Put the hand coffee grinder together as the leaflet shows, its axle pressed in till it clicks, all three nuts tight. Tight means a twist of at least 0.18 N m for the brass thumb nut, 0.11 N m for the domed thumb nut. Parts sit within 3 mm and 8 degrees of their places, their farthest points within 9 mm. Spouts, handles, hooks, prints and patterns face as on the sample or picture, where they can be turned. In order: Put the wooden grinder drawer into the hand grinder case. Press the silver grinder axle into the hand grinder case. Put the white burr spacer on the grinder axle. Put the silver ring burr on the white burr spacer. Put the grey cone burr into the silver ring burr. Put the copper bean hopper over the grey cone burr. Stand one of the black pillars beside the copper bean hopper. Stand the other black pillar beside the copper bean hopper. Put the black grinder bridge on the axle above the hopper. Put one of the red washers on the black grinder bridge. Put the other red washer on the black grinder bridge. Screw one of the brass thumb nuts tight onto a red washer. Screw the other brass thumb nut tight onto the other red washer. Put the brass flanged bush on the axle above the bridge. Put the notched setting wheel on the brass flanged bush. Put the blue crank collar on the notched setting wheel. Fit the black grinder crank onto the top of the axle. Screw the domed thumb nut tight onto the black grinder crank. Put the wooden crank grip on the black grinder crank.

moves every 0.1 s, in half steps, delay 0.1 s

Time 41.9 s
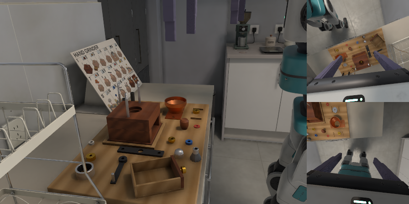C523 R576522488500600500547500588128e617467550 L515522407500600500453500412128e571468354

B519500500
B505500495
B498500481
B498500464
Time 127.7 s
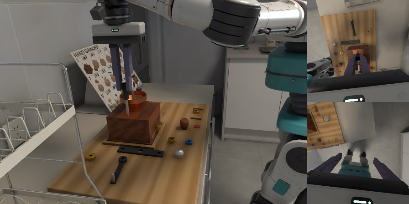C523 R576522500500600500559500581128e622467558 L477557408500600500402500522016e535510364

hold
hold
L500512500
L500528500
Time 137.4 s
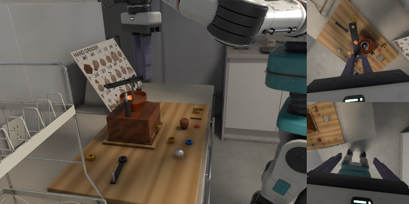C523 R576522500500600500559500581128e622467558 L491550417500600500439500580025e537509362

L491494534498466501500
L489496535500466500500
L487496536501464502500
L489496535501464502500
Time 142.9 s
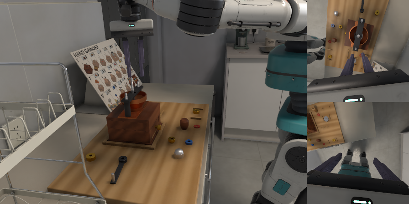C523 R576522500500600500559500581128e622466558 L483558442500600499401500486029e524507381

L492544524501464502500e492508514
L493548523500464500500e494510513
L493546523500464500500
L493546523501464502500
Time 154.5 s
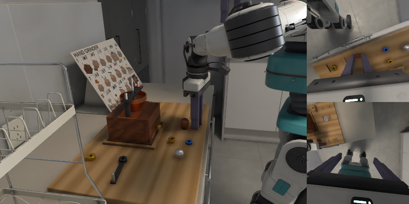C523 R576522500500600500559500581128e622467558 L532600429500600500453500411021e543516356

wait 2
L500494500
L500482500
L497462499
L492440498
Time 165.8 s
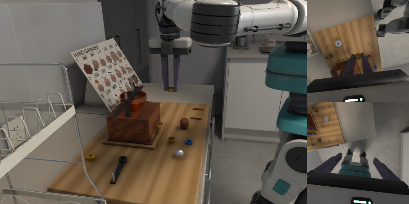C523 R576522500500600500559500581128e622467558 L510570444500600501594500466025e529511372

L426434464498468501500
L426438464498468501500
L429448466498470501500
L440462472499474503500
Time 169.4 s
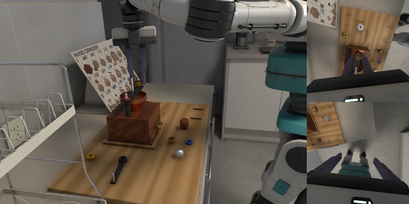C523 R576522500500600500559500581128e622467558 L485562435500600500600500504025e527509375

L501498502500590500500e502492499
L501498502500606500500
L501498502500608500500
L501498502500608500500
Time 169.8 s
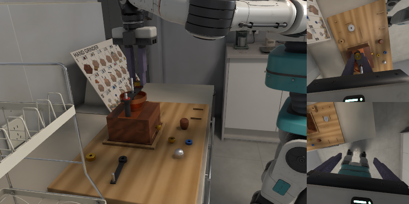C523 R576522500500600500559500581128e622467558 L485562435500600500588500453025e527508375

L503498501500608500500
L503498501500610500500
L503498501500610500500
L503498501500608500500e502494499
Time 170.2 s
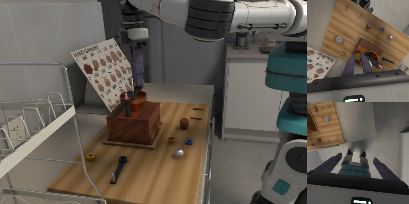C523 R576522500500600500559500581128e622467558 L485562435500600500535500406025e527509375

L502498499500608500500
L502498499500608500500
L502498499500608500500
L502498499500608500500
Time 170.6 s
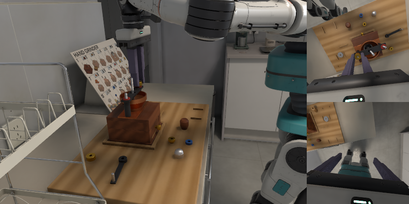C523 R576522500500600500559500581128e622467558 L485562435500600500447500415025e527509375

L500498500500608500500
L500498500500608500500e500496500
L500498500500608500500
L500498500500610500500
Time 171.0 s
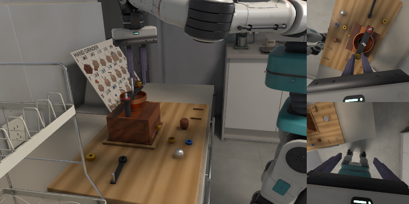C523 R576522500500600500559500581128e622467558 L485562435500600500402500481025e527509375

L500498500500610500500
L500498500500608500500
L500498500500608500500e502496499
L498498501500608500500
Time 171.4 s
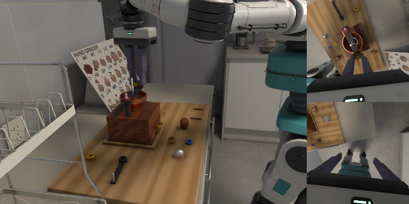C523 R576522500500600500559500581128e622466558 L485562435500600500420500559025e527510375

L498498501500608500500
L498498501500608500500
L498498501500608500510
L498498501500608500500e502494499
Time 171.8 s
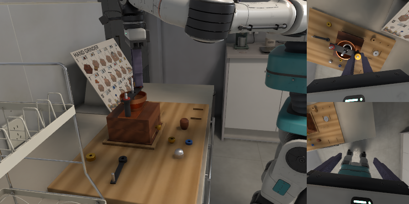C523 R576522500500600500559500581128e622467558 L485562435500600500488500599025e527510375

L498498501500594500500
L500500500500518500500
L503502501500436500500
L502500499500396500500
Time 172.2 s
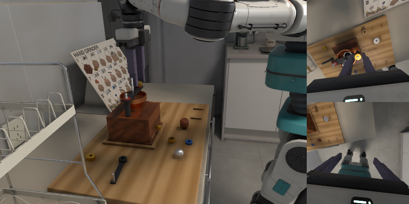C523 R576522500500600500559500581128e622467558 L485562435500600500541500591035e527509375

L500500500500390500500
L500500500500390500500
L500500500500390500500e502492499
L500500500500392500500
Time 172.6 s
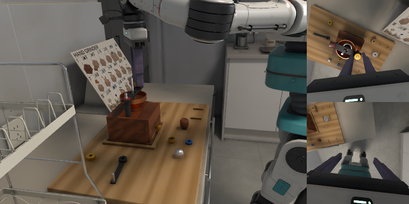C523 R576522500500600500559500581128e622467558 L485562435499600500462500593035e527510375

L500500500500392500500
L500500500500390500500
L500500500500390500500
L500500500500390500500
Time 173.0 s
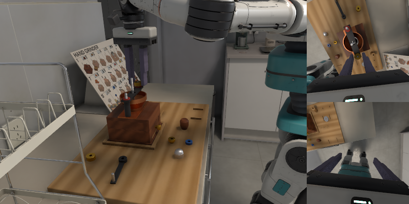C523 R576522500500600500559500581128e622467558 L485562435499600500406499535035e527509375

L500500500500390500500
L500500500502392499500e502492499
L502500499502392499500
L500500500500390500500
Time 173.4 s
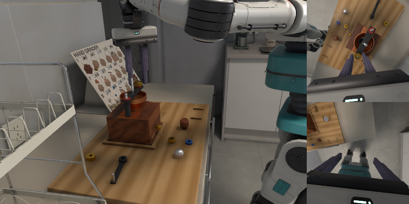C523 R576522500500600500559500581128e622467558 L485562435500600500411500455035e527509375

L500500500500390500500
L500500500500390500500
L502500499500392500500
L500500500502392499500
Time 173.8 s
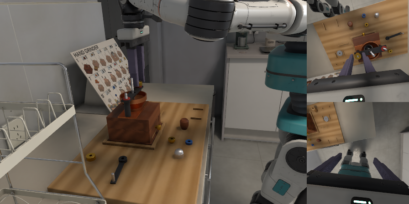C523 R576522500500600500559500581128e622467558 L485562435500600500473500404035e527509375

L500500500502390499500e502492499
L500500500500390500500
L500498500500390500500
L500500500500390500500
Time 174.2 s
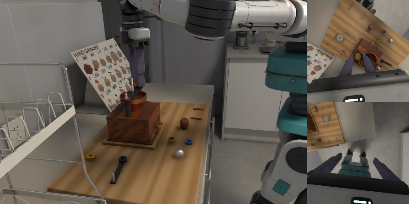C523 R576522500500600500559500581128e622467558 L485562435500600500553500415035e527508375

L500500500500392500465
L500500500500392500500
L501500502500406500500
L500500500500482500500e502492499
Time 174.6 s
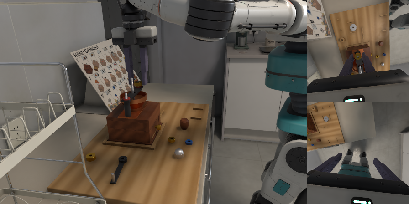C523 R576522500500600500559500581128e622467558 L485561435500600500598500481035e527509375

L500502500500564500500
L500500500500602500500
L500500500500610500500
L500500500500610500500
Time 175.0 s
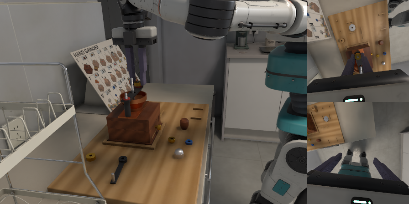C523 R576522500500600500559500581128e622467558 L485562435500600500590500457025e527508375

L500500500500610500500
L500500500500608500500
L500500500500608500500e500496500
L500500500500610500500
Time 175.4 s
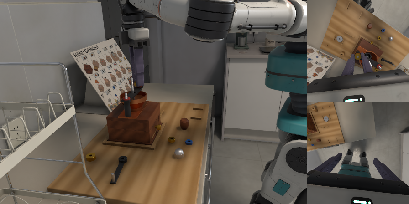C523 R576522500500600500559500581128e622467558 L485562435500600500529500404025e527509375

L500500500500610500500
L500500500500610500500
L500500500500610500500
L500500500500610500500e499494503
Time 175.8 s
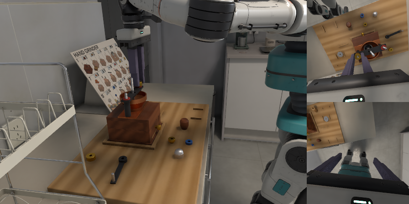C523 R576522500500600500559500581128e622467558 L485562435500600500449500414025e527509375

L501500502500608500500
L501500502500608500500
L501500502500610500500
L501500502500610500500
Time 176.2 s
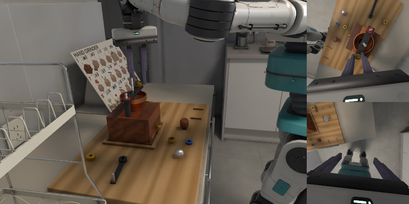C523 R576522500500600500559500581128e622467558 L485562435500600500402500479025e527509375

L501500502498610501500
L501500502498610501500e500498500
L501500502500610500500
L501500502500610500500
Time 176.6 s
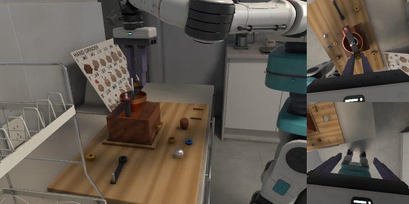C523 R576522500500600500559500581128e622467558 L485562435500600500419500558025e527509375

L501500502500610500500
L501500502500610500500e502494499
L501500502500610500510
L501500502500608500509
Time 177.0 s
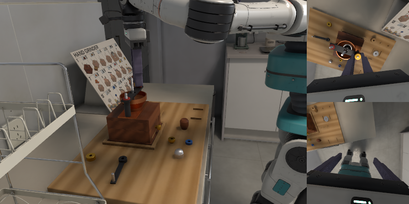C523 R576522500500600500559500581128e622467558 L485562435499600500488500599025e527509375

L501500502500602500500
L501500502500564500500
L500500500500522500500
hold
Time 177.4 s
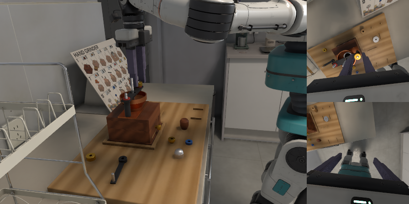C523 R576522500500600500559500581128e622467558 L485562435500600500553500585034e527510375

hold
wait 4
L501502497
hold
hold
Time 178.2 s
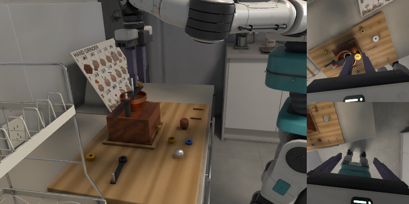C523 R576522500500600500559500581128e622467558 L485562435500600501554500584034e527510374

hold
L500500500500454500500
L500500500500408500500
L500500500500392500500e499492503
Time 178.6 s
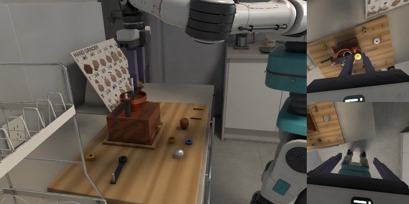C523 R576522500500600500559500581128e622467558 L485562435500600501542500591034e527510374

L500500500500392500500
L498500501500390500500
L500500500500390500500
L500500500500392500500
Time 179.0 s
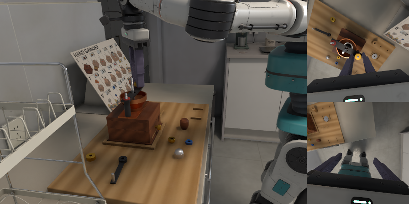C523 R576522500500600500559500581128e622467558 L485562435500600500453500588034e527509374

L500500500500392500500
L500500500500390500500
L500500500500390500500e500496500
L500500500500390500500
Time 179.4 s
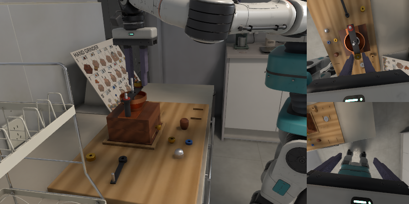C523 R576522500500600500559500581128e622467558 L485562435499600500403500525034e527510375

L500500500500390500500
L500500500500392500500
L500500500500392500500e502494499
L500500500502390499500
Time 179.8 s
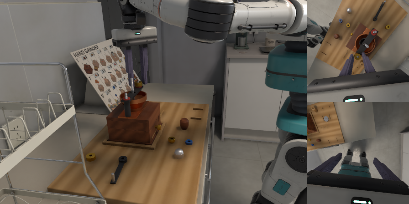C523 R576522500500600500559500581128e622466558 L485562435500600499416499446034e527510375

L500500500502390499500
L500500500500390500500
L500500500500390500500
L500500500500392500500
